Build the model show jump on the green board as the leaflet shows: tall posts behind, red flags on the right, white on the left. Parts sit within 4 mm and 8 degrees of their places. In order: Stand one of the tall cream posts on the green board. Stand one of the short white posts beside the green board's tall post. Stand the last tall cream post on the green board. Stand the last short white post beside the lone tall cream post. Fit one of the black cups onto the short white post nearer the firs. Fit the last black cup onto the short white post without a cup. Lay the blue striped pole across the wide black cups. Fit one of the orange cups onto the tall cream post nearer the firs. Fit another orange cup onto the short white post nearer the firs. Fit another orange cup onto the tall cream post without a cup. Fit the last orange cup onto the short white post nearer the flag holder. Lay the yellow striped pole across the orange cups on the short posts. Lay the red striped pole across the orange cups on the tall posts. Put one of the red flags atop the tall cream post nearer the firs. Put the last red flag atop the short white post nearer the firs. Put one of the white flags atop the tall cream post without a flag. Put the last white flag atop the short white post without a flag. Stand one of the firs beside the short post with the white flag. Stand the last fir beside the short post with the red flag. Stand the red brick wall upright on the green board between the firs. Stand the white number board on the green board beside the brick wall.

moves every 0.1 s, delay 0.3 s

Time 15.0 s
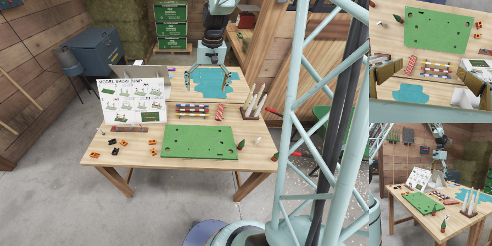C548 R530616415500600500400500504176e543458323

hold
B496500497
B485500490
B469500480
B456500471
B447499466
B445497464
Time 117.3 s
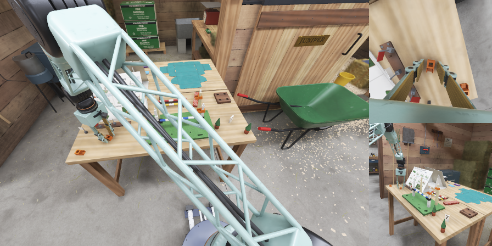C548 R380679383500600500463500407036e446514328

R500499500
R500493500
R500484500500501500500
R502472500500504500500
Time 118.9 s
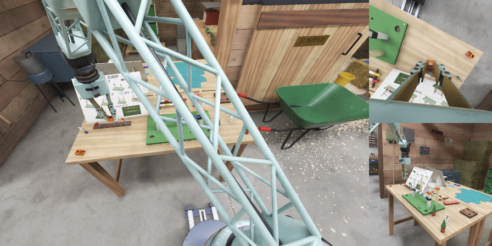C548 R399638392499600500403499474025e468487323

R526482514500530499500
R526482514500530499500
R527483513500529499500
R528484513500529499500
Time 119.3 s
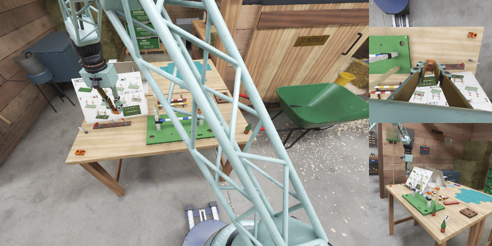C548 R410630397499600500402499518025e476482324

R529485514500530499500
R529485515499530499500
R530486515499529499500
R532486516500529499500
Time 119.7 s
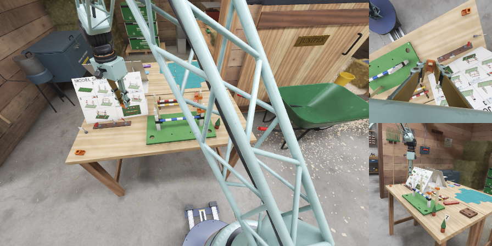C548 R422623403499600500419499558025e485477325

R534487517500529499500
R537488519500529499500
R538489519500527499500
R539490520500525499500
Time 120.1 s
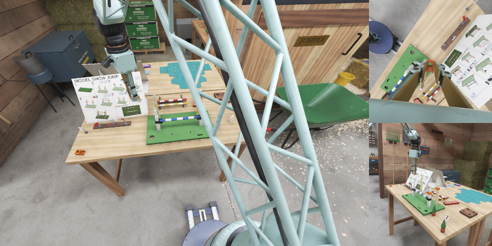C548 R436617410499600500451500587025e493474326

R538493519501521499500
R532500516501514499500
R523505511500507499500
R512510506
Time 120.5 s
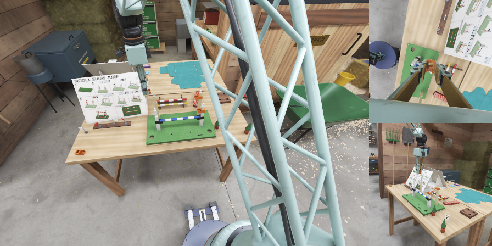C548 R450614417499600500480500598025e502471329

R504511502
R500507500501500499500
hold
hold
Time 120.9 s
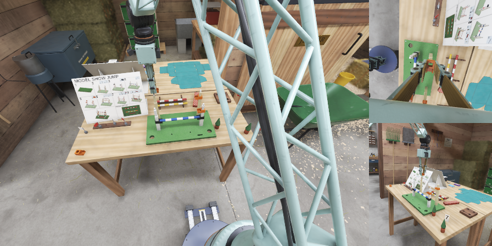C548 R457618421500600499487501599025e505473332

hold
R500502499
R500504499
R500506499
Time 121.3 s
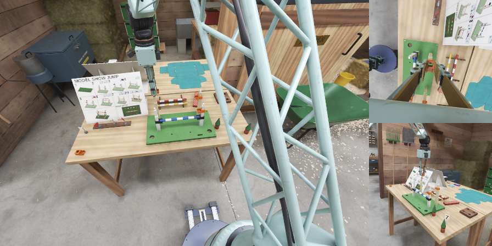C548 R456618420500600500487500599025e505472331

R500507500
R500508500
R500508501
R500507500
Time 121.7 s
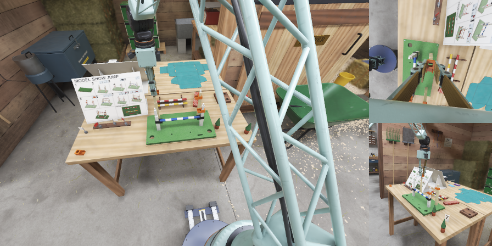C548 R457620420500600500487500599025e504473332

R500506500
R500507500
R500508500
R500513500
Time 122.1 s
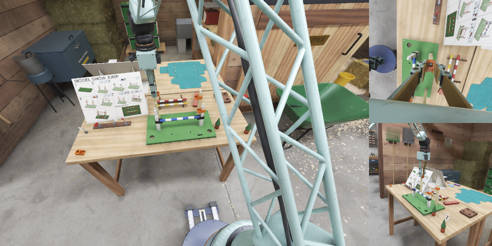C548 R457623420500600500487500599025e504474333

R500517500
R500519500
R500517499
R500513500
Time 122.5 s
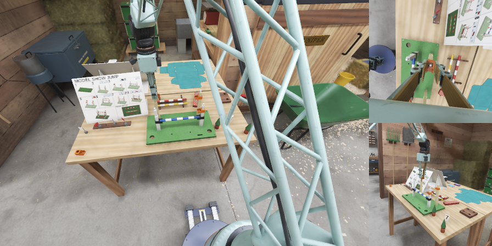C548 R457628420500600500487500599025e503476335

R500510500
R500507500
R500505500
R500503500
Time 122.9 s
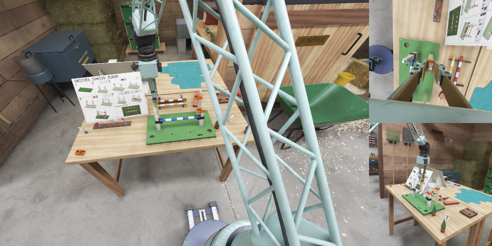C548 R457635420500600500487500599025e501479337

hold
hold
R500502500500500500516
hold
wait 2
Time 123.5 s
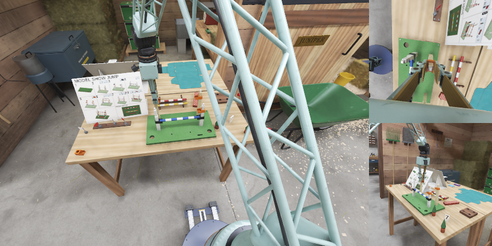C548 R457635420500600500487500599025e501479338

R500495500
R500488500
R499478499
R497469498
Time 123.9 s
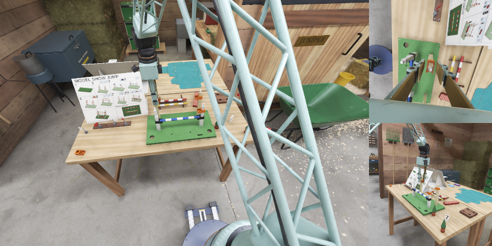C548 R457636420500600500487500599041e501479338

R491465494
R481465489
R468473482500501499500
R456484476499502499500
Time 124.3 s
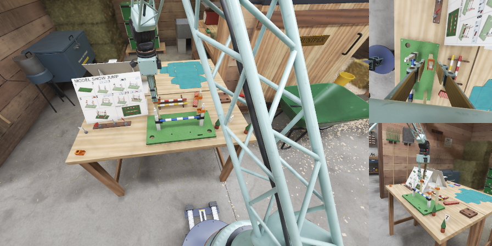C548 R455623419499600500487500599041e503474332

R448496471499502500500
R446507469499502500500
R446513468500502500500
R446517469500503501500
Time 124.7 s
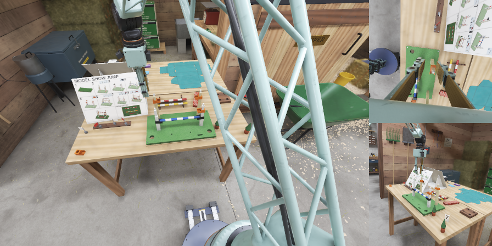C548 R441615411500600500488500599041e496472325

R448520470500503501503
R449523471499503502500
R449525471499502502504
R450526471499502502500
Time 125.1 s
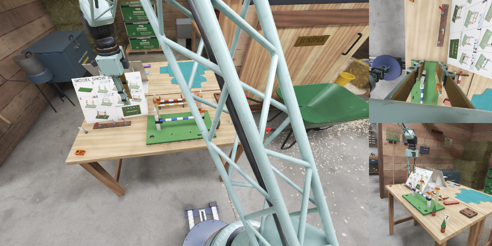C548 R416622397502600501493499600041e482476321

R450528472500502502500
R450529472500503502500
R451530472500503502500
R452531473500503502503
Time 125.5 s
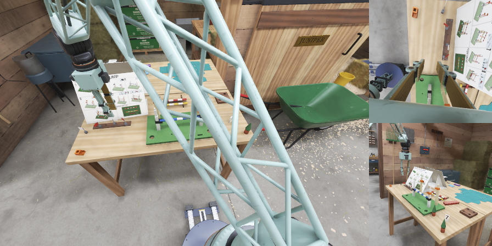C548 R397631386501600500496500600045e467484318

R453533473
R453533473500502502500
R453534473500502502500
R454535474500502502500
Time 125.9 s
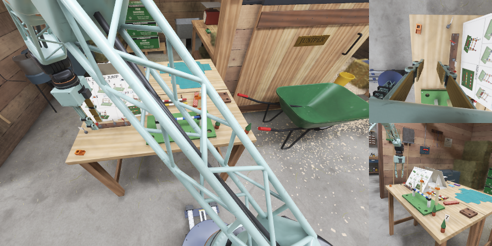C548 R377644374501600500500500600048e452495315

R457535476
R462534479500501502500
R470529484500501502500
R481523490
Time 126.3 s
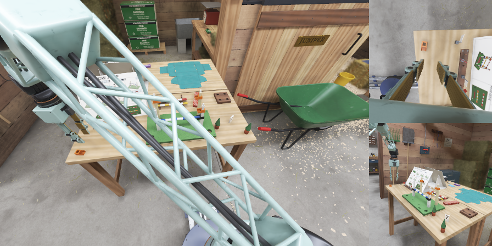C548 R355660361502600500503500600048e437509311

R491514495
hold
hold
hold
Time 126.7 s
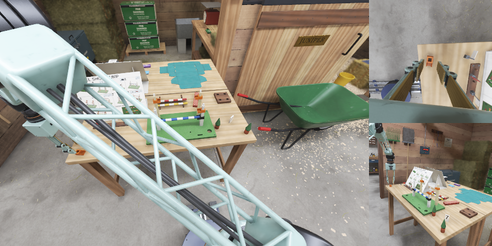C548 R346670356501600500504500600048e430518309

R500501500
R500501500
hold
R500500500
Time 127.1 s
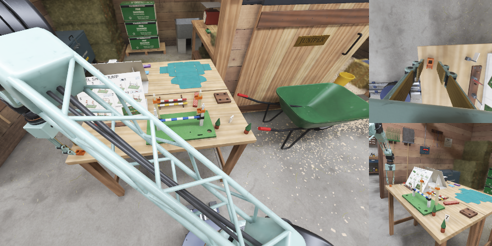C548 R346670356500600500504500600048e430518309

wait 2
R501507499
R501514499
R501519500
R500518500
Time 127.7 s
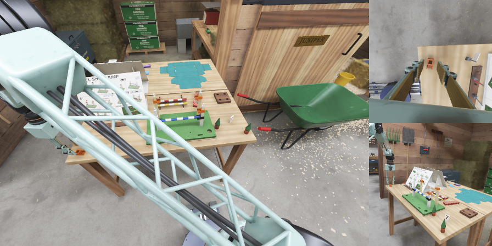C548 R346671356500600500504500600048e430518309

R500514500
R500511500500500500468
hold
R500502500
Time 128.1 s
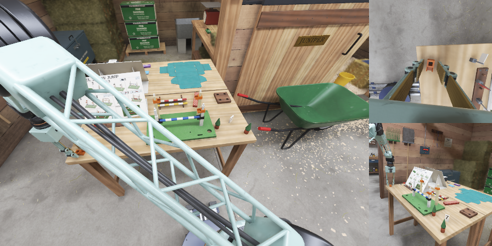C548 R346678356500600500504500600048e428522310

hold
hold
hold
R500499500
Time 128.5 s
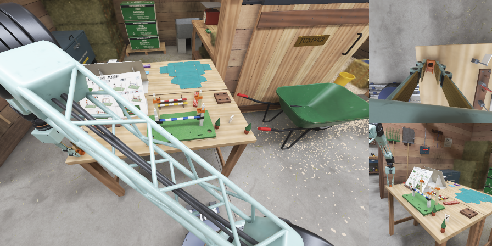C548 R346680356500600500504500600025e428523311

R500492500
R501483501
R508471503
R516464506
R530458511500499500500
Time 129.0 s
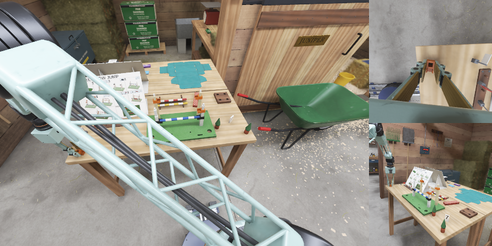C548 R346676356500600500504500600025e429521310

R541459515
R549462518499498499500
R551466519499497498500
R554469520499497497500
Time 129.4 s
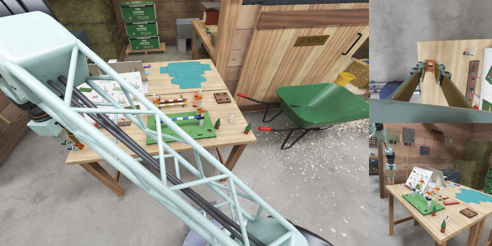C548 R355663359499600501503499600025e440505310

R555471521499497497500
R556473521499497498500
R556475521499497498500
R557476521500497498500
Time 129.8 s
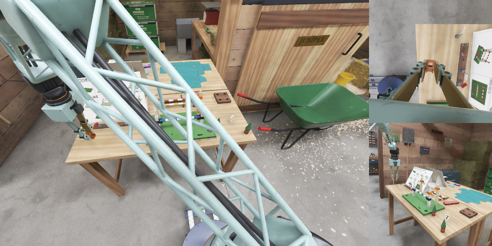C548 R380647368498600501499499600025e456490312

R557478522500497497500
R558479522500497497500
R558480522499497497500
R559480522499497498500
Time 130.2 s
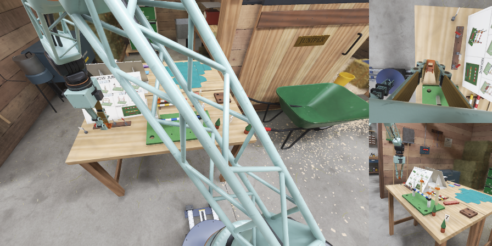C548 R400638376498600500495499600025e473478314

R559482522500497498500
R559483522500497498500
R559485522
R557487521500498498500
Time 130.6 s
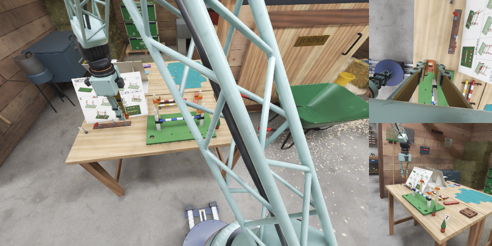C548 R428628386498600500490500599025e489470316

R553491520
R542496516
R530502512
R516508507500500497500
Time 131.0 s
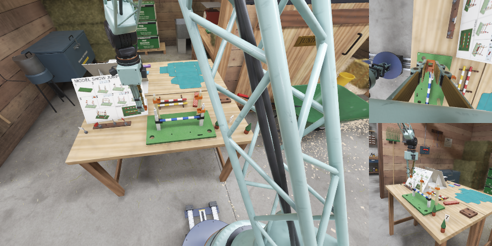C548 R451623395498600500487500599025e503464318

R506511503
R500508501
hold
hold
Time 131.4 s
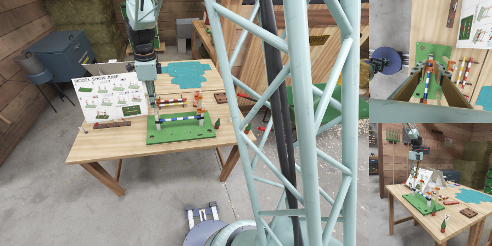C548 R460624398499600500487500599025e506465320

hold
R501502500
R501504500
R500506500
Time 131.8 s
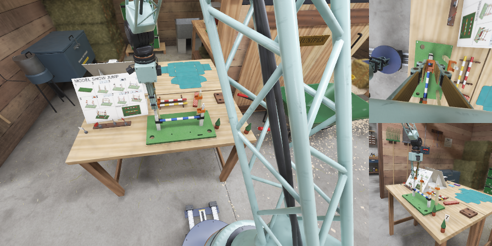C548 R459626398500600500487500599025e506465320

R500508500
R500508500
R500507500
R500506500
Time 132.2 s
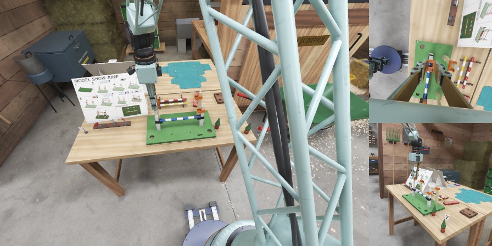C548 R460628398500600500487500599025e505466322

R500507500
R500507500
R500508500
R500512500
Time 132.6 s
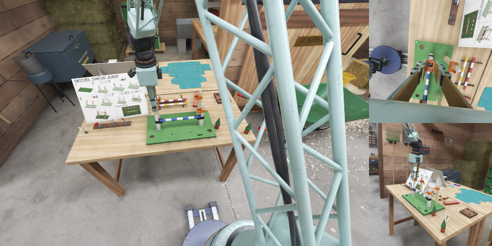C548 R460631398500600500487500599025e504467323

R500516500
R500518500
R500517500
R500514500
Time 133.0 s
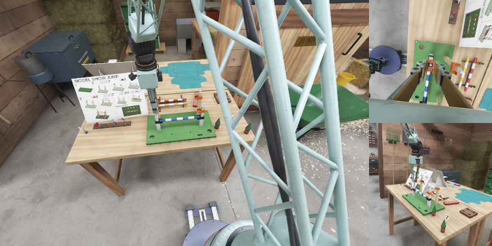C548 R460635398500600500487500599025e503469325

R500510500
R500507500
R500505500
R500503500
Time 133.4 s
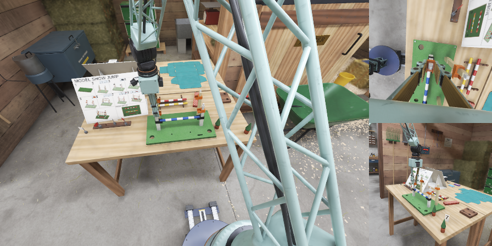C548 R460642398500600500487500599025e501472328

hold
hold
R500502499500500500516
hold
R500502500
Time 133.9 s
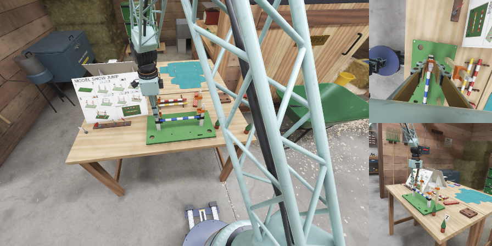C548 R460643398500600500487500599025e501472329

hold
R500495500
R500488500
R500479500
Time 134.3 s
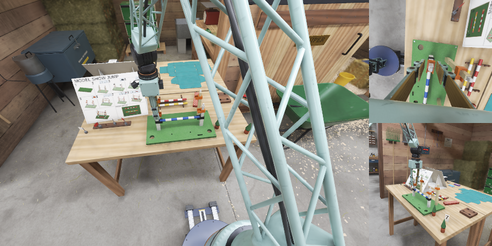C548 R460644398500600500487500599041e501473329

R500471501
R502464504
R504457510
R508461517
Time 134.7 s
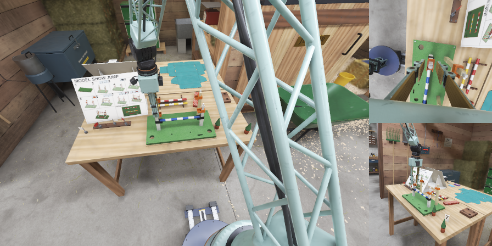C548 R460634398500600500487500599041e503469325

R514473523
R522490530499499500497
R531505536
R535519540500500500496
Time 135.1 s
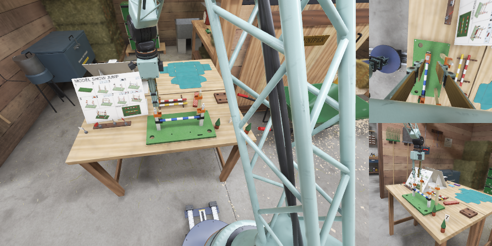C548 R464619406500600500487500599041e509464322

R532528542
R523534544
R512539545
R502542546502500498497
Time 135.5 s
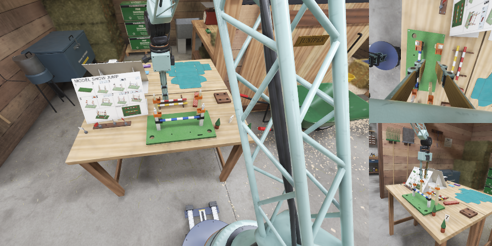C548 R477627423499600498486501599037e514471334

R494543545
R490544544
R490546543
R492545539
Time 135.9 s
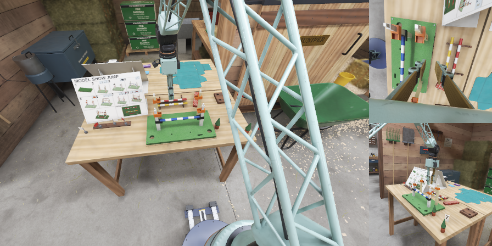C548 R478644441501600498486503599034e512488352

R496541533
R499534525
R500526517
R500516509
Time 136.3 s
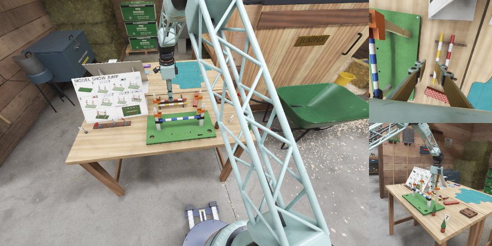C548 R475660455501600497486503599034e507507367

R500507503
hold
hold
hold
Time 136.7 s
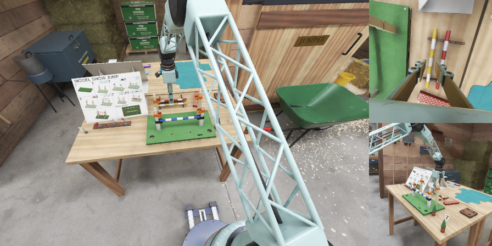C548 R476667460501600499486501599034e507513371

R500500500
R500501500
R500507500
R500515500
R500521500
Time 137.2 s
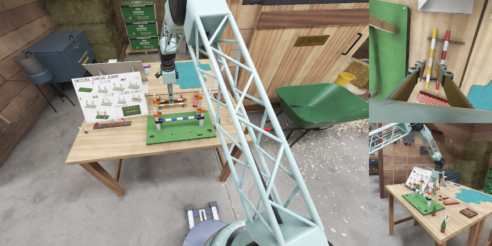C548 R475667460501600500486500599034e507513370

R500520500
R500516500
R500511500500500501474
R500507500
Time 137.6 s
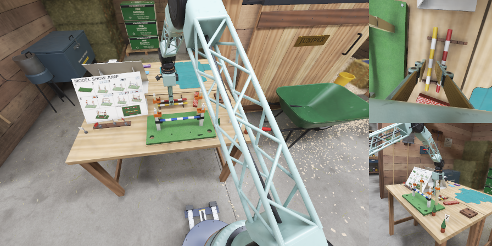C548 R476674460501600500486500599034e506517373

hold
hold
hold
hold
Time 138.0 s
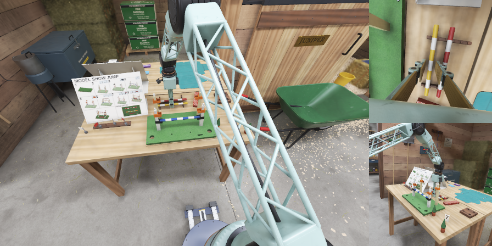C548 R476678460500600500486500599028e506519374

R500499500
R500492500
R500484500
R500472499
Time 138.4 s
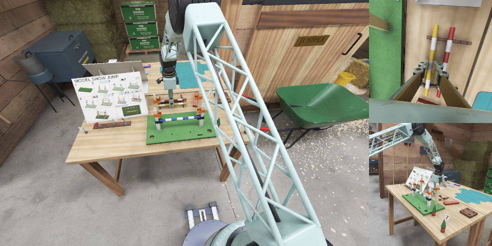C548 R476678460500600500486500599014e506519374

R501463498
R502450494
R503442491
R505438485
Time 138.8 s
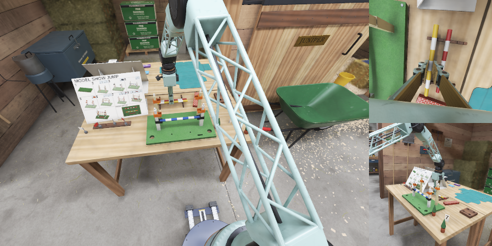C548 R476665459500600501486499599014e508512370

R506440480
R509443473
R510445467
R512451461
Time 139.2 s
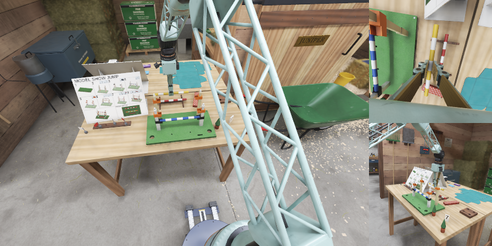C548 R478643454499600501486498599014e512495358

R514456455
R516464450
R518473445
R518486442
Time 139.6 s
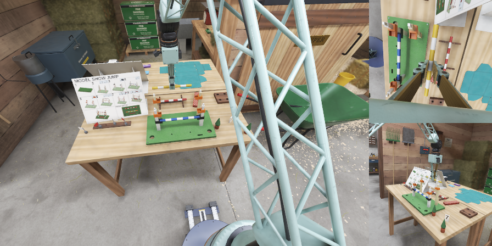C548 R483620435499600502486498599014e517476341

R518498442
R516513451
R513526462
R507538477
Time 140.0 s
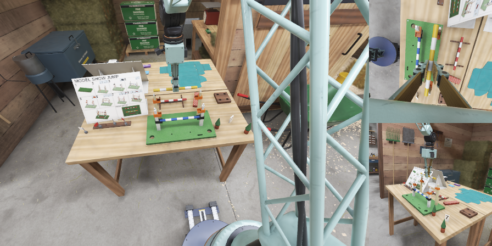C548 R490615414499600502486497599014e523461323

R503542489
R501535496
R501525498
R501516499
